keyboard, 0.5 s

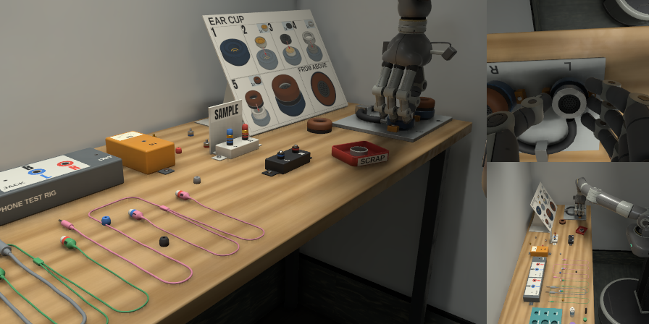R 374 270 1112, 0 100 0, -72 0 -69, 51, tips 0 -36 176, 30 33 178, 0 38 179, -30 32 178. Camera 326, 0 34 94, 100 0 0

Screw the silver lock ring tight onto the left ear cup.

> a1 r2 s2 z10 thumb 0 -5 0 index 0 5 0 middle 0 1 -1 ring 0 6 0
